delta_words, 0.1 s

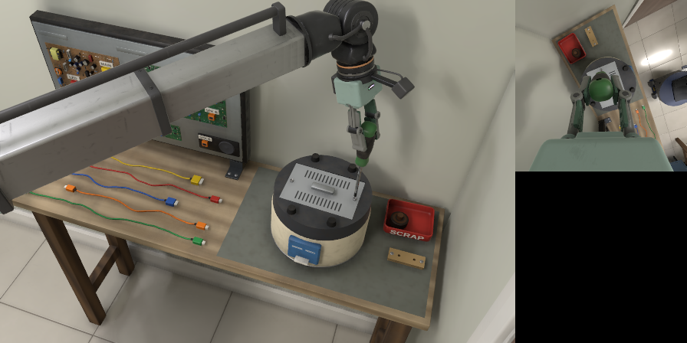R 201 664 702, 23 95 -22, -67 -1 -74, 32. Base. Camera 986, 0 73 68, 100 0 0

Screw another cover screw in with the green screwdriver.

R left 1 near 2 ccw 37 close 32 B500500500
